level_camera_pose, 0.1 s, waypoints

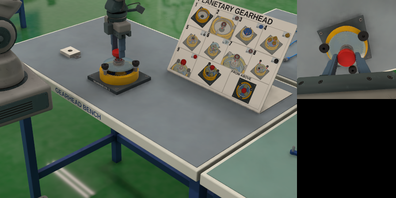R -101 732 1587, 1 100 0, 51 0 -86, 42. Base. Camera 843, 0 50 86, 100 -1 0
R475683647501600500551500414042 B500500500

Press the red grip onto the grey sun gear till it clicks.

R475685647501600500551500414032
